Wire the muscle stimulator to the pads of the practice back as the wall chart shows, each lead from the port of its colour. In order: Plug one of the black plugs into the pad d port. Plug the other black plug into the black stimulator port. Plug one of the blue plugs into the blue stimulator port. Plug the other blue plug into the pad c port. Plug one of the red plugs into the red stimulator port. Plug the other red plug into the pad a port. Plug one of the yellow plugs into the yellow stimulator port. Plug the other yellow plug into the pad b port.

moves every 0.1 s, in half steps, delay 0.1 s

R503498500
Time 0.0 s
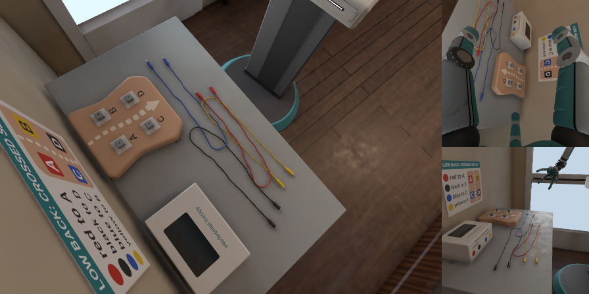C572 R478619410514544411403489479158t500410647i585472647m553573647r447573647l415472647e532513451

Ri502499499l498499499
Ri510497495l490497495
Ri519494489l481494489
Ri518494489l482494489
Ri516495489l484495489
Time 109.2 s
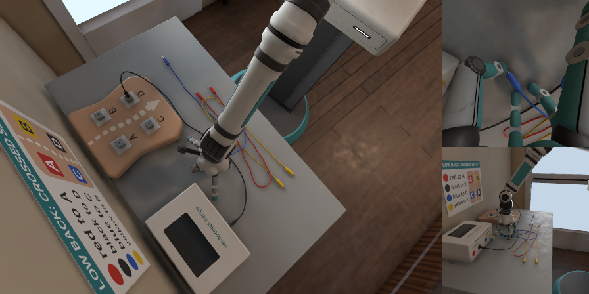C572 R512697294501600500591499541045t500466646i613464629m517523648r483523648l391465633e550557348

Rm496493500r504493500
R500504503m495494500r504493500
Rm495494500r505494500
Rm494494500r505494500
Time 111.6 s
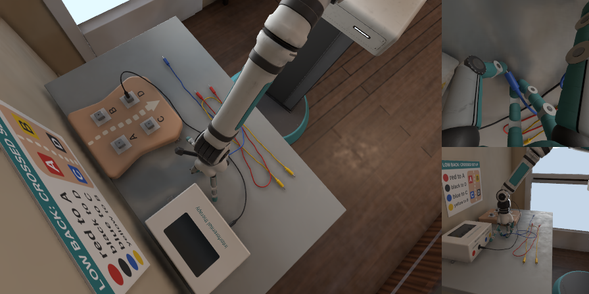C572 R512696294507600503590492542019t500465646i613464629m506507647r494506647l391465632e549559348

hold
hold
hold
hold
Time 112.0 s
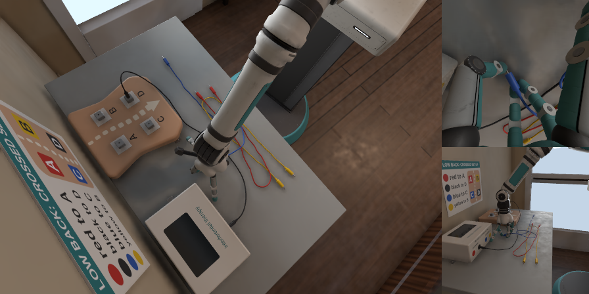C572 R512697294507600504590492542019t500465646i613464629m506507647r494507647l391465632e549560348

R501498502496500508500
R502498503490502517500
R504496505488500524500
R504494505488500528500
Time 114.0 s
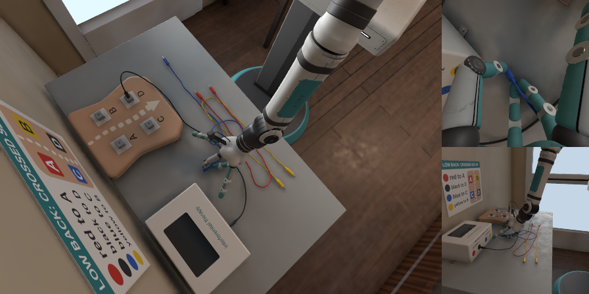C572 R513696295444579475572562533020t500465646i613464629m506507647r493507647l391465632e564551343

R502500503492500516500
R501498504496500505500
hold
R501498502
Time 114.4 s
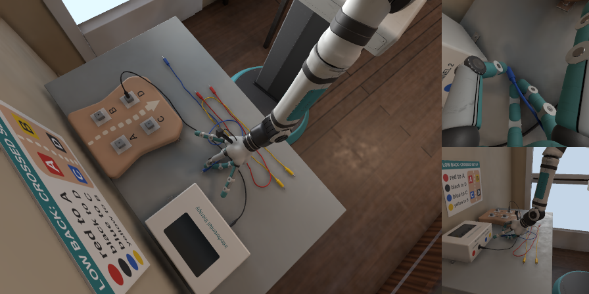C572 R514696295434569470563573528020t500465646i613464629m506507647r493507647l391465632e566554340

hold
hold
hold
R496496501508500487500t500510500m509515501r491515501l497498497
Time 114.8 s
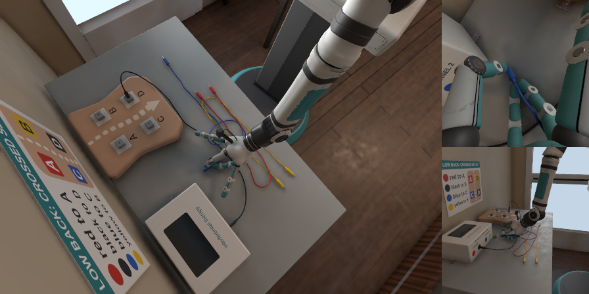C572 R514696295434569470562573528020t500465646i613464629m506507647r493507647l391465632e567554340

R493492500513500473500t500507500m512519502
R491490501514502468500t500501500m510516499r489517499l497499497
R494492502514502468500t500494500m510514499r490515499
R496494501511502475500m509513499r491514499
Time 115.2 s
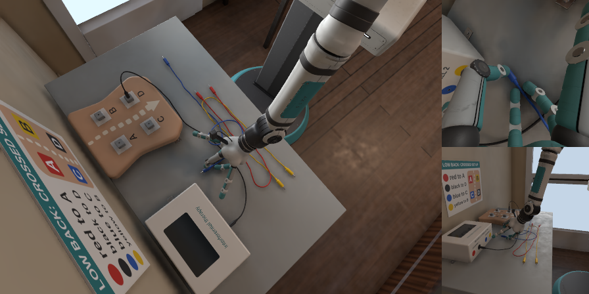C572 R513695295447582477575557534037t500470647i613464629m515520646r485520646l388463630e563548344

R497496500508502480500m507510500r493511500
R497496500507502483500m505508500r495508500
R496496501507500483500r496506501
R496496501505500484500m502503501r498504501
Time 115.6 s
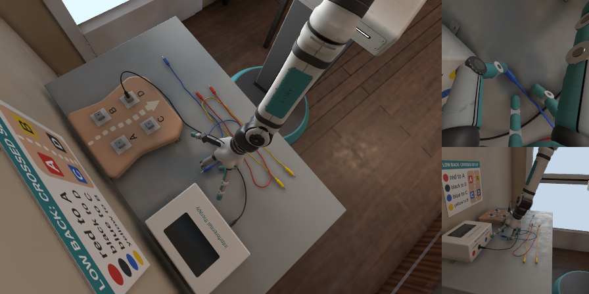C572 R513694294459590483582544536056t500466647i613464629m522530646r478530645l387464629e561547346

R496496501505500486500m500500501r499502501
R497496502507502485500m497496501r503496501
R497496502507502485500m497495500r503495500
R497498502507500485500m497496500r503495500
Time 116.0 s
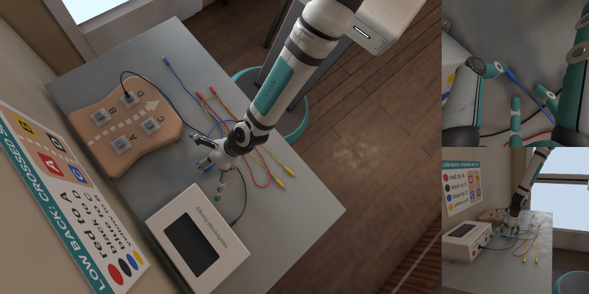C572 R512694294469594487587533537060t500466647i613464629m523532647r477533647l387464629e558547347

R495498504509500479500r502497500
R496498501510502473500
R497500500510502470500
R494502499512502469500
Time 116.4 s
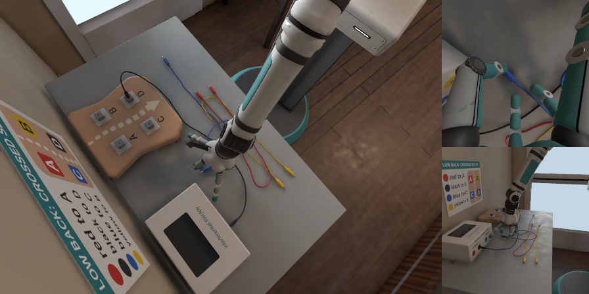C572 R512694294484599494591517538053t500466647i613464629m520528647r480528647l387464629e555550348

R497500500508500477500
R498498501503500490500
hold
hold
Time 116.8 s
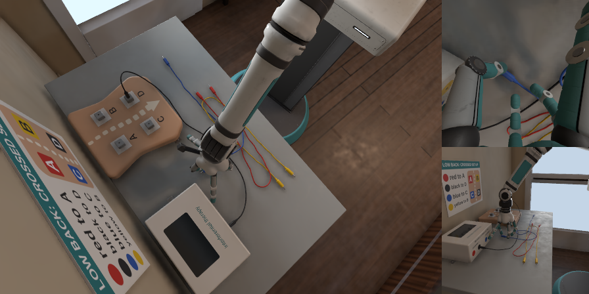C572 R511694294500600500593500538053t500466647i613464629m520528647r480528647l387464629e551555349

hold
R498498497500494500500
R494500492499486498500
R492500489499482498500
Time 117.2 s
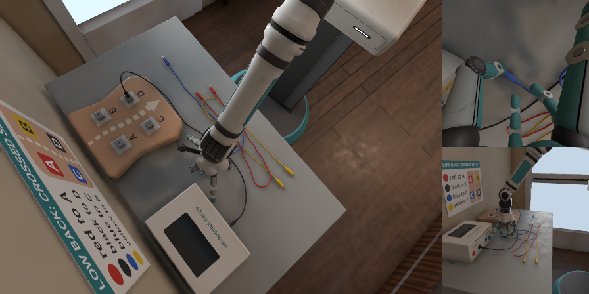C572 R511694293500600500592500539053t500466647i613464629m520528647r480528647l387464629e551555349

R493500490500484500500
R496502495
R500504500500498500500
R500504503
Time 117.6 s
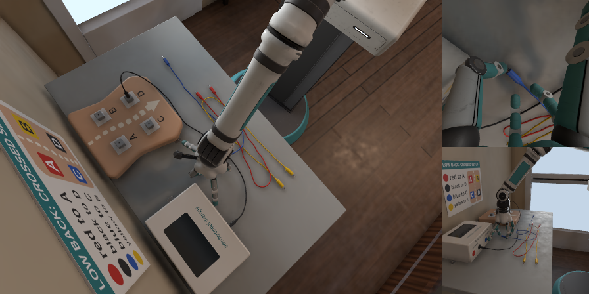C572 R510695291500600501587499548053t500466647i613464629m520528647r480528647l387464629e550558348

R500506503
R500506503
R500504503
R500502503
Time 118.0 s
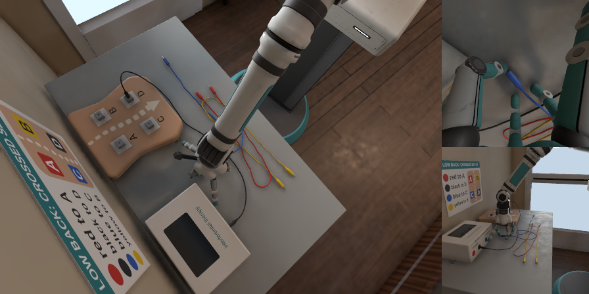C572 R510697291500600500587499549053t500466647i613464629m520528647r480528647l387464629e550559348

hold
hold
hold
R501500502
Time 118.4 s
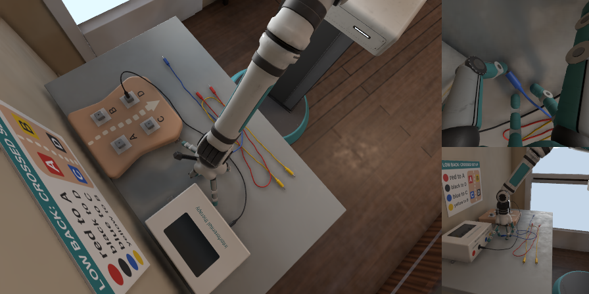C572 R510697291500600500587500549053t500466647i613464629m520528647r480528647l387464629e550559348

Rm495493501r505493501
Rm496494501r504494501
Rm496494501r505494501
Rm495494501r505494501
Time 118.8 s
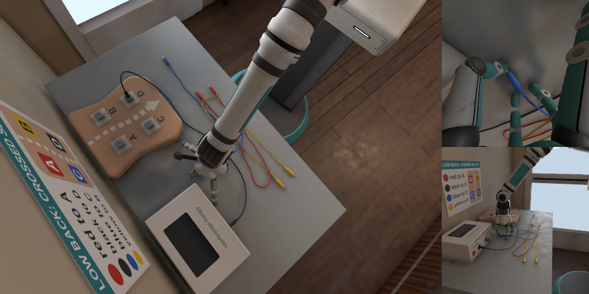C572 R510697291500600500587500549047t500466646i613464629m517524648r482524648l387464629e550559347

Rm495494500r505494500
Rm495494500r504493500
Rm496493500r504493500
Rm496493500r504493500
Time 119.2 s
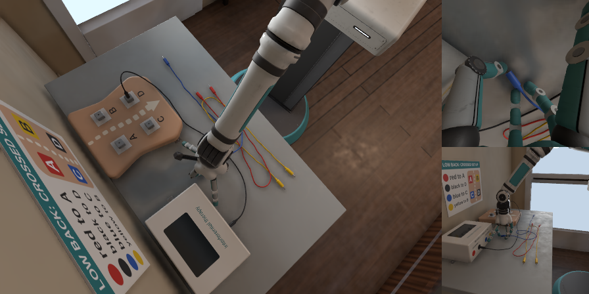C572 R510697291501600500587499549036t500466647i613464629m512518648r487518648l387464629e550560347

Rm496493500r504493500
Rm496493499r505494499
Rm496494499r505494499
Rm495494499r506495499
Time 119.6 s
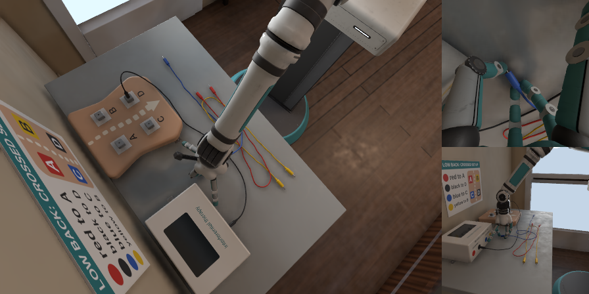C572 R510697291501600501587499549026t500466647i613464629m508511649r491511648l387464629e550560347

Rm494493498r507495498
hold
Rm499500498r501498498
Rm502505500
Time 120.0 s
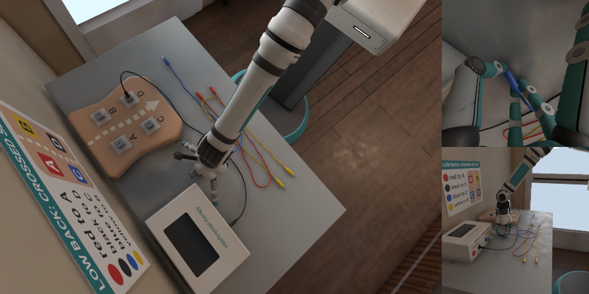C572 R510697291501600501587499548019t500465647i613464629m506506649r494507648l387464629e550560347

Rm502506500
R501500504500500497500m499501499r501500499
R501500504501500494500m497498498
R500500503503500493500m497497498
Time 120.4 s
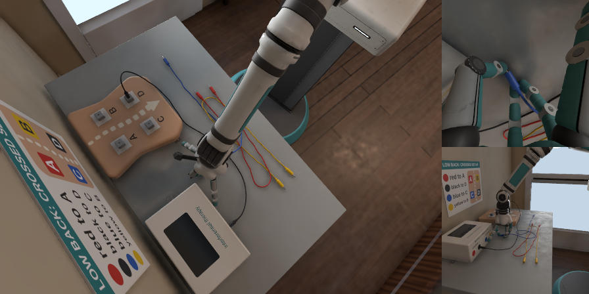C572 R510697291501600501587499549021t500465646i613464629m507509648r494507647l387464629e550560347

R500500503504498492500m498498499
R498500501504498492500m498498499
R500500503
R501500504502500496500
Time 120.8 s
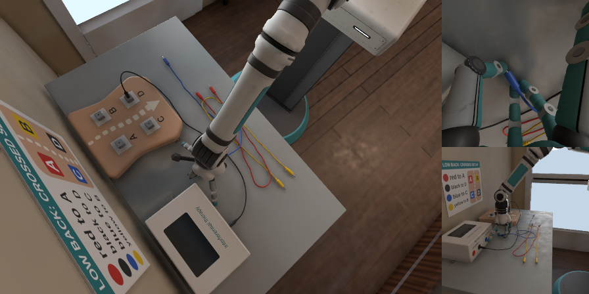C572 R510697291506600503587494549020t500466646i613464629m507508647r493507647l387464629e549562347

R501500504
hold
hold
R500500503496502508500
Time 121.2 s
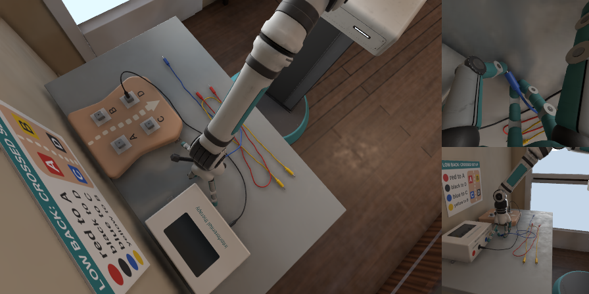C572 R510696291507600503587492549020t500466646i613464629m506508647r494507647l387464629e549563348

R500500503491502519500
R500498503488500524500
R498494501486500528500
R498494501484500529500
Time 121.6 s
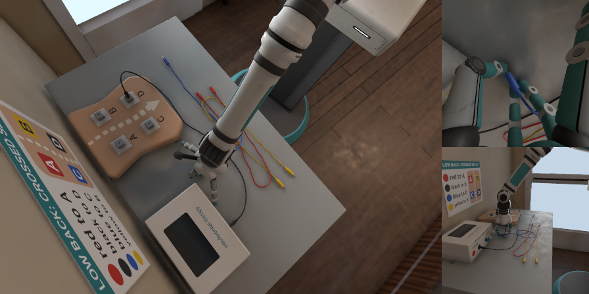C572 R509697291496600498587505549020t500466647i613464629m506507647r494507647l387464629e551558348

R500496503484500529500
R501496502488500524500
R501496502490500517500
R501498502491500514500
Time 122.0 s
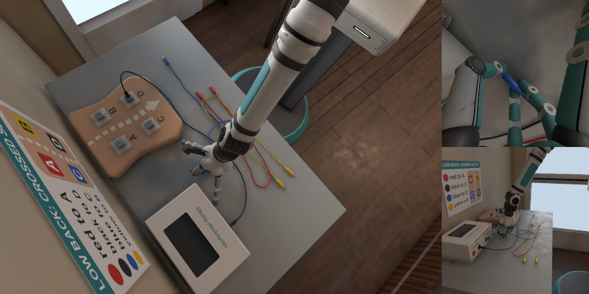C572 R508696290476596487584528547020t500466647i613464629m507507647r493507647l387464629e555552347

R501498502492500513500
R501498502492500513500
R500498503492500513500
R500498503494500512500
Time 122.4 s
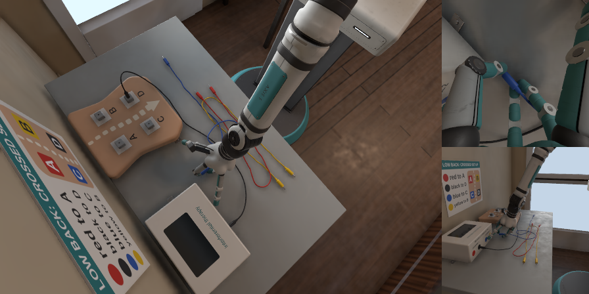C572 R508696290466592481581539545020t500466647i613464629m507507647r493507647l387464629e557550347

R500498503494500512500
R500498503493500515500
R501498504490500517500
R504500505486502522500
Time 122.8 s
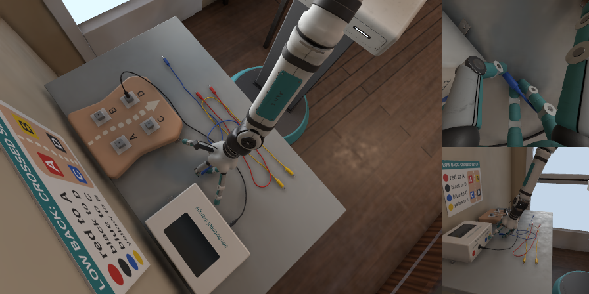C572 R508696290457588477576548543020t500466647i613464629m507507647r493507647l387464629e559551346

R505500504484502526500
R505500504484500529500
R504498502484498526500
R503498500489500515500
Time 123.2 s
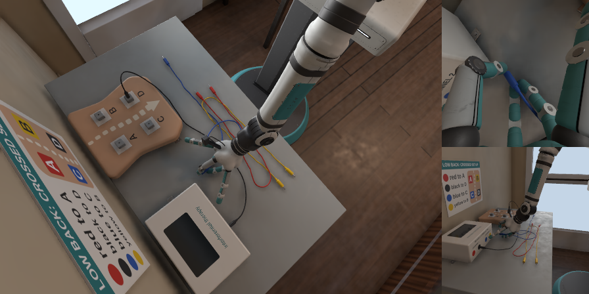C572 R508696290442575469566566537020t500466647i613464629m507507647r493507647l387464629e562553343

R501498502496500505500
R500498503
hold
hold
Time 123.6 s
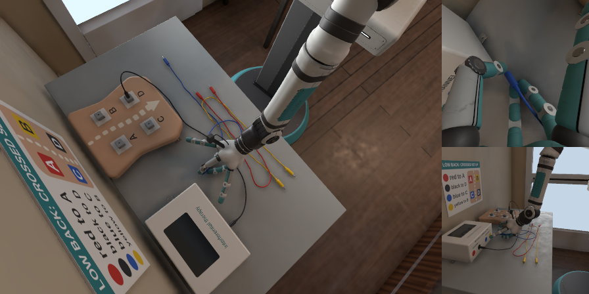C572 R509696290437570465561572534020t500466647i613464629m507507647r493507647l387464629e563555342

hold
Rt500502500
Rt500512502
hold
Rt500514500
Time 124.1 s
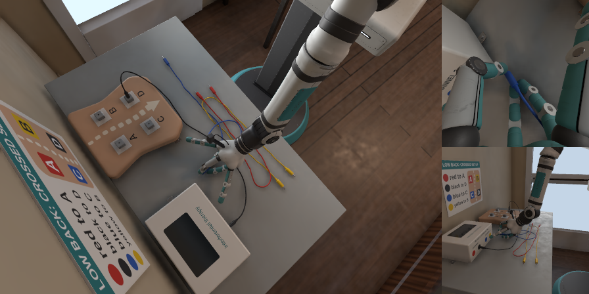C572 R509696290437570465561572534016t500472648i613464629m507507647r493507647l387464629e563555342

Rt500510498
hold
Rt500507497
Rt500508497
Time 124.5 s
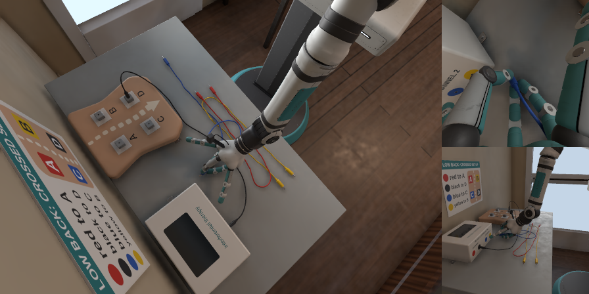C572 R509696290437570465561572534009t500482647i613464629m507507647r493507647l387464629e563555342

Rt500509496r503499499
Rr505497498
Rt500505497m497497498r506495496
Rt500503498m495494497r507492495
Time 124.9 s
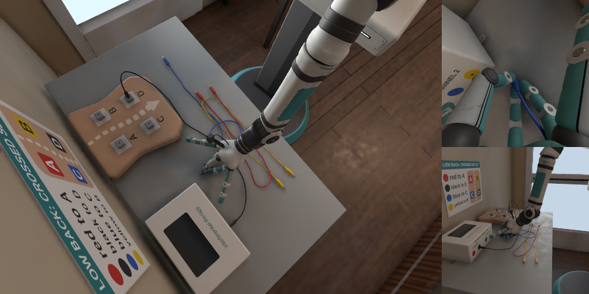C572 R509696290437570465561572534008t500486646i613464629m507509648r494509648l387464629e563555342

Rt500500499m493492496r508490493
Rt500499500m491491495r509488492
Rt500499499m492494495r509488491
Rt500502500m498501500r501501500
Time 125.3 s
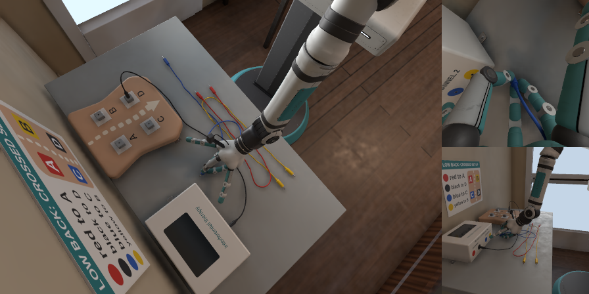C572 R509696290437570465561572534007t500483647i613464629m506505647r494506647l387464629e563555342

Rt500505499m499503500
Rt500508498
Rt500509496
Rt500509496
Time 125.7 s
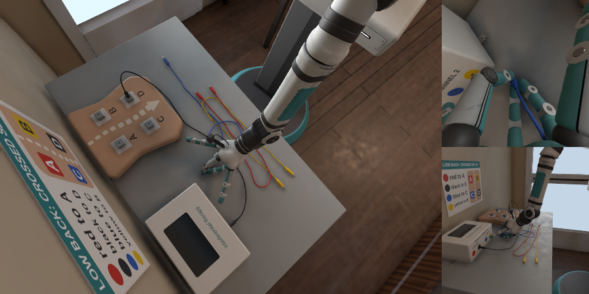C572 R509696290437570465561572534008t500484647i613464629m507507648r493508648l387464629e563555342

Rt500507495m496497497r504496497
Rt500504496m495495496r505493495
Rt500502498r505494496
R500496503t500501500m499499499r501498499
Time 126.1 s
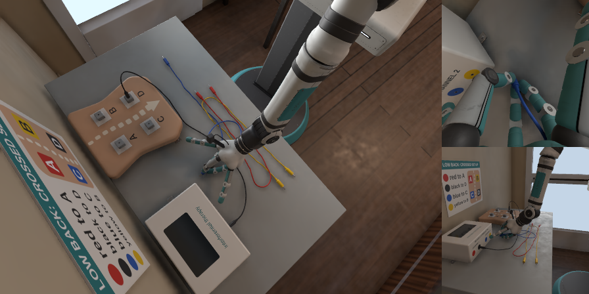C572 R509696290437570465561572534008t500486645i613464629m506509648r494509648l387464629e563555342

R500494503t500501500m497497498r503497498l500500501
R501492504t500505497i497501502m495495496r505495496l504501503
R504488505t500506497i493502506m495494496r506494496l506502505
R505480506l508502507
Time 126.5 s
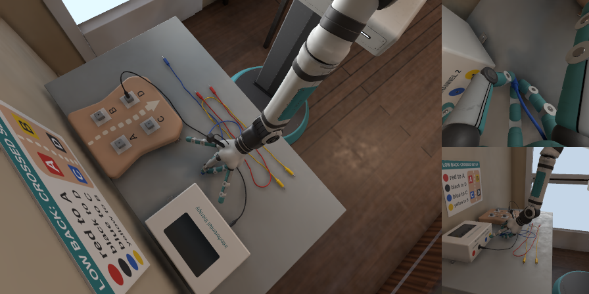C572 R509695290437570465561572534008t500485646i612464630m507508647r493508648l387464629e563555342

R506474508t500506497i494502505r505495496l506502505
R507470507i494502505l504501503
R507472507i494502505l503501502
R504482505i494502504r505494496l503501502
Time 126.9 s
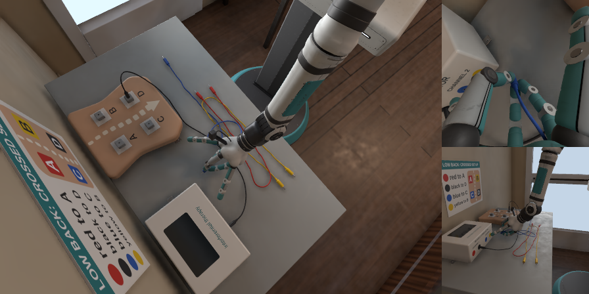C572 R510690291437570465561572534007t500485646i605466636m506507647r494508647l397467638e564550343

R501494504
Rl503501502
Ri495501503l503501502
R501498502i494502503
R508496497498500504500
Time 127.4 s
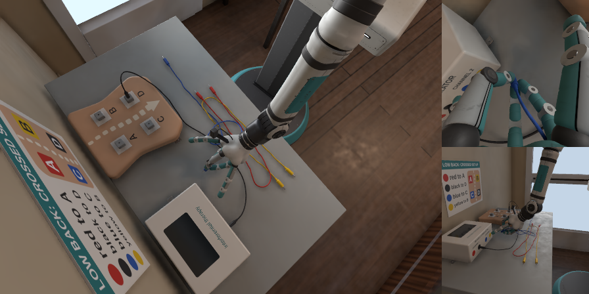C572 R511688292437570465561572534007t500485646i598468641m506507647r494508647l401468641e564548344

R516494488496498508500
R527494476494494512500i496501502l501500501
R534494465492492516500
R539496455489492518500
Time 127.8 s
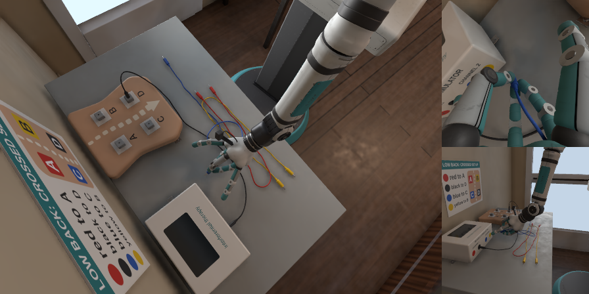C572 R514687288434565462556576533007t500485646i592470644m506507647r494508647l403468642e568549342

R537498446486490522500l498499498
R528504443488490521500
R517508448489492518500
R508510460492494516500
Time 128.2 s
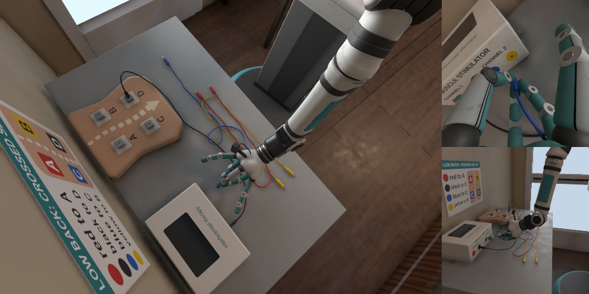C572 R521687277429551452542586530007t500485646i589471645m506507647r494507647l404468642e575557336

R503510470494494512500
R500506480494496509500
R499504486496498505500
R500502493497498502500
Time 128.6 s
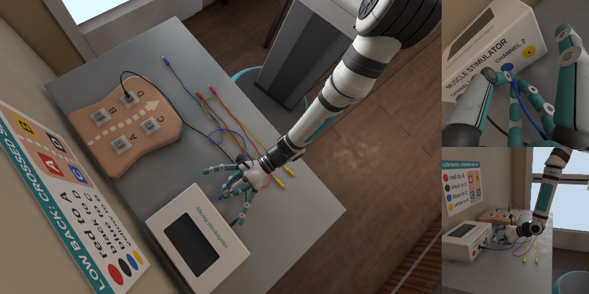C572 R522689269426542447532591527007t500485646i589471645m506507647r494508647l405469643e577566333

hold
hold
hold
R497498502
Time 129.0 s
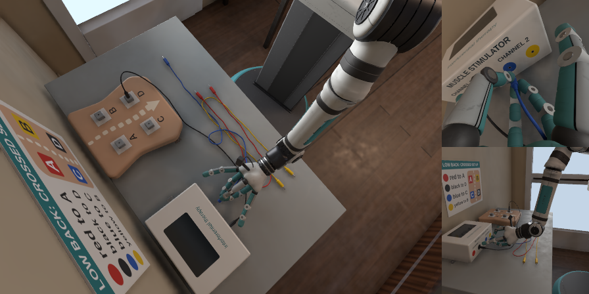C572 R522690267426540446531591526007t500485646i589471645m507507647r494507647l405469643e577568333

R493500497
R492502496
R493500497
R493496497
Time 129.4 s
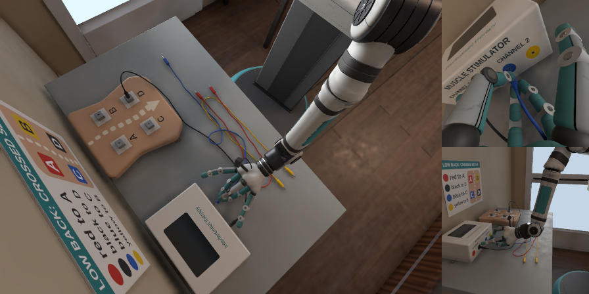C572 R521690267426540446531591526007t500485646i589471645m506507647r494508647l405469643e577568333

R493496497
R494498499
R496498498
R496498498
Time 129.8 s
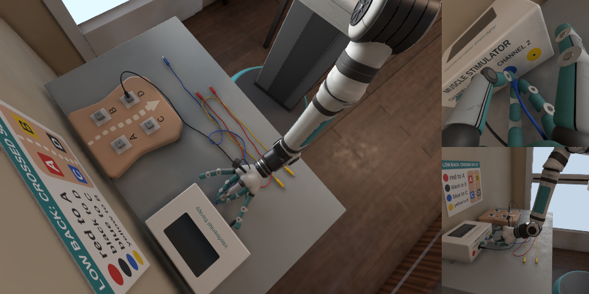C572 R520690266426540446531591526007t500485646i589471645m506507647r494508647l405469643e576569333

R497500500
R499502498
R499504498
R499504498
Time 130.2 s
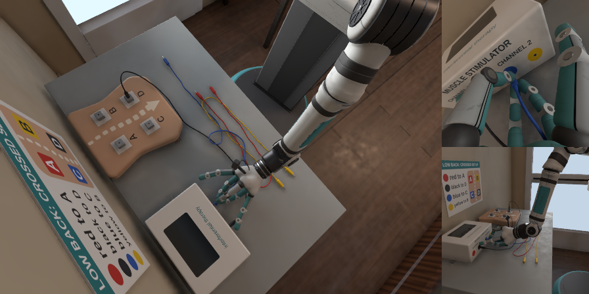C572 R520691265426540446531592526006t500485646i589471645m506507647r494508647l405469643e576569333

R496504498
R496502498
R493502497
R493500497
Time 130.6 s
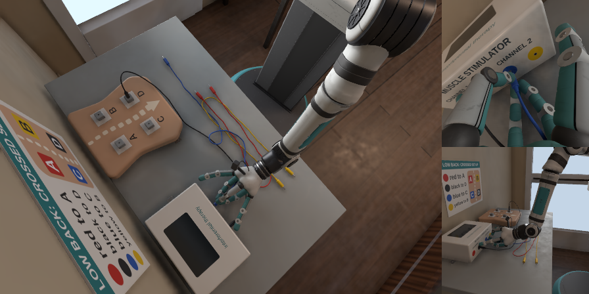C572 R519692265426540446531592525007t500486645i589471645m506508647r494508648l405469643e576571333

hold
hold
R497498500
hold
hold
